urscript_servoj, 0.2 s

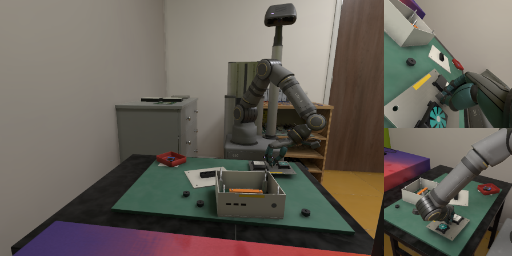R joints -34 27 6 112 -40 81 149, 371 96 705, 0 -22 -97, 4 -97 22, 0, tips 13 36 103, 20 45 105, 5 45 105. Torso joints 337. Base. Camera 1182 -65 1010, -96 -19 -21, -20 98 0
servoj([-0.5887, 0.4729, 0.1088, 1.9502, -0.7041, 1.4161, 2.5956])
rq_move(255)
set_thumb([0.013, 0.036, 0.103])
set_index([0.020, 0.045, 0.105])
set_middle([0.005, 0.045, 0.105])
set_torso([0.337])
set_base([0.000, 0.000, 0.0000])

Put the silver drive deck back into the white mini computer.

servoj([-0.5892, 0.4589, 0.1096, 1.9483, -0.7014, 1.4299, 2.5865])
set_thumb([0.021, 0.078, 0.067])
set_index([0.014, 0.021, 0.090])
set_middle([0.003, 0.020, 0.087])
set_base([0.000, 0.000, 0.0001])
